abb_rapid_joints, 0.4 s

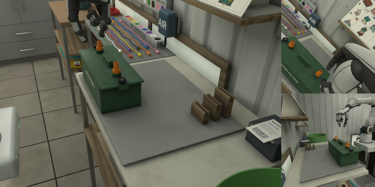R joints -8 -28 124 -6 51 -26, 476 101 307, 8 0 -100, 95 30 8, 24, tips 21 35 176, 22 99 178, 9 62 105, -14 57 94, -30 55 85. Torso joints 458. Base. Camera 321 -763 612, 30 80 -52, 94 -35 0
MoveAbsJ [-8.3,-28.4,123.9,-6.0,50.8,-26.1], vmax, fine, tool0;
g_MoveTo 23.7;
Set_thumb [21.2,35.2,176.2];
Set_index [21.9,98.6,177.8];
Set_middle [8.8,61.8,105.2];
Set_ring [-14.2,56.8,93.7];
Set_little [-30.3,55.2,84.5];
Set_torso [458.0];
Set_base [0.0,0.0,0.0];

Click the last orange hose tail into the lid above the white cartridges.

MoveAbsJ [-8.4,-30.3,123.3,-7.6,54.7,-26.7], vmax, fine, tool0;
g_MoveTo 23.2;
Set_thumb [21.4,35.3,176.3];
Set_index [21.7,97.9,177.7];
Set_middle [8.7,62.0,105.6];
Set_ring [-14.2,56.7,93.6];
Set_little [-30.0,55.2,85.1];
Set_base [-0.1,0.0,0.0];
